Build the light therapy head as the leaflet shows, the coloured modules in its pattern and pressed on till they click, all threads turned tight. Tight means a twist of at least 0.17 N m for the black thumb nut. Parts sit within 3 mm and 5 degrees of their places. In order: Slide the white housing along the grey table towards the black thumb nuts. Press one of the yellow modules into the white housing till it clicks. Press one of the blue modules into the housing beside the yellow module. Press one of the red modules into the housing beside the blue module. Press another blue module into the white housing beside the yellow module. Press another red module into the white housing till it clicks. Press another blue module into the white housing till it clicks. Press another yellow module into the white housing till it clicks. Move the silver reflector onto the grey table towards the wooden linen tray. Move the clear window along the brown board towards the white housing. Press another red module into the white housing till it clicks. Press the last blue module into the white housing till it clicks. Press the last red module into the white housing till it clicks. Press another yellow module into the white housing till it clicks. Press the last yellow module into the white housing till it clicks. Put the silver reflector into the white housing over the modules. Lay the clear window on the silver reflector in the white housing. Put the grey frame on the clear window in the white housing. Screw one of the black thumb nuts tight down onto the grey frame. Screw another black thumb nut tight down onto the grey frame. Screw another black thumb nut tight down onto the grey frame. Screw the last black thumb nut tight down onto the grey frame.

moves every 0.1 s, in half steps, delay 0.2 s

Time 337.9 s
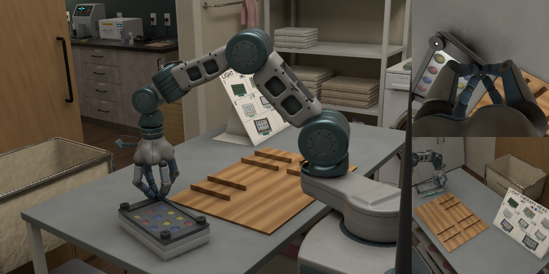C518 R459641557500600500589500546018t500482656i519500657m500519657r482500656e521546536

hold
hold
hold
hold
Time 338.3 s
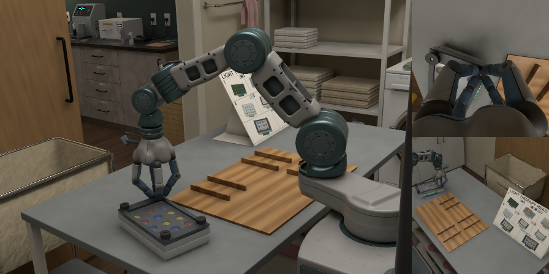C518 R459641557500600500598500522017t500482656i519500656m500518657r483500656e521545536

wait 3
R500496500500542502500
R500496500500574502500
R500496500500558500500
hold
R500496500500506500500
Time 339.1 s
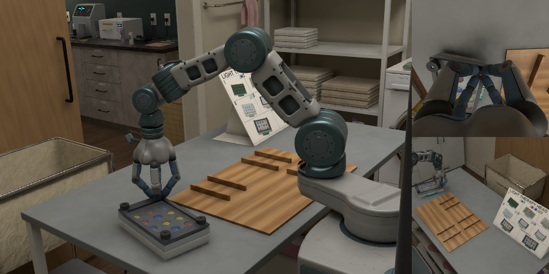C518 R459641558500600500600500497017t500482656i518500656m500518657r483500656e521545536

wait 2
R500494500t500509495i484500491m501483491r516500492
R500488498t500501500i501500500m500501500r501500500
R504468490t500498500i502500500m500502500r498500500
R512444480t500496500i504500500m500504500r496500500
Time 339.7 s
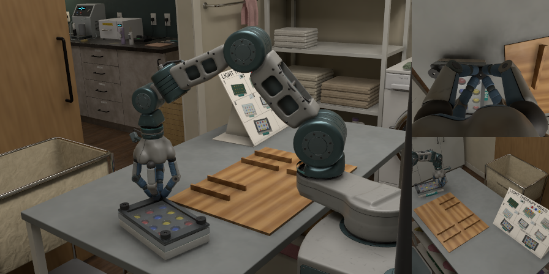C518 R459641558500600500599500488017t500482656i519500656m500518657r483500656e520545535

R526426454t500489500i510500500m500511500r488500500e547468476
R537418429t500482501i518500501m500518500r481500501e558458459
R545416416t500484501m500516500r483500501e556450433
R544422408e551456415
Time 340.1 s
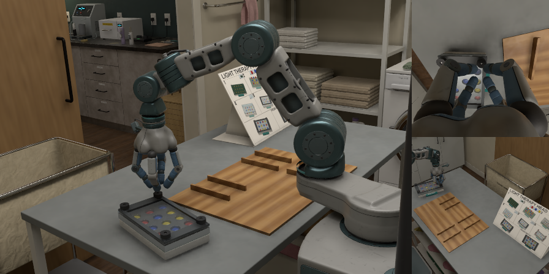C518 R461631553499600500599501487028t500477656i524500657m500523657r478500657e526540532

R541436414i504500500e547470415
R539448426i502500500e540482424
R532464443e529492440
R521478459e517498458
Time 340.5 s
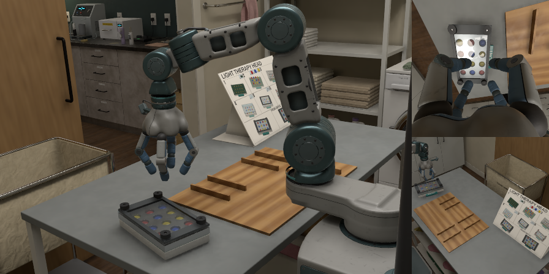C518 R470614535499600500599501487059t500461657i538500658m500539657r461500658e539531517

R512490478e506500479
hold
hold
hold
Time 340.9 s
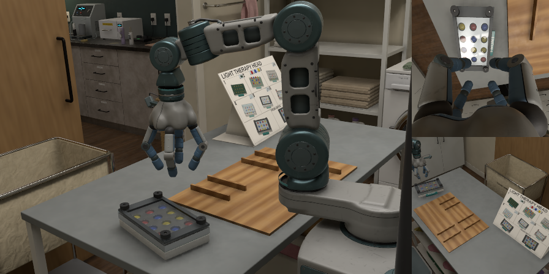C518 R475609526499600500599501487059t500461657i539500658m500539657r461500658e544530507

hold
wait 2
R500502500
hold
R500502500
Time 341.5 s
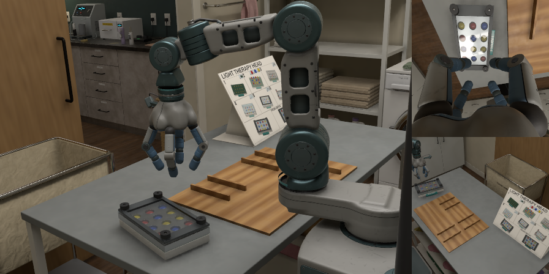C518 R475609526500600500599500487059t500461657i539500658m500539657r461500658e544530507

hold
hold
hold
hold
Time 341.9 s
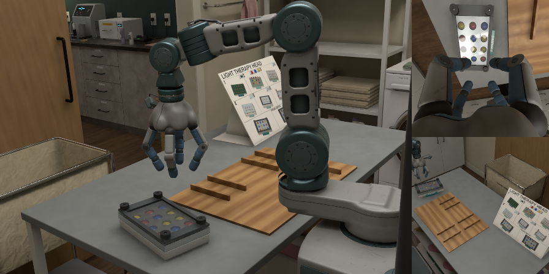C518 R475609526500600500599500487059t500461657i539500658m500539657r461500658e543530507

hold
hold
hold
hold
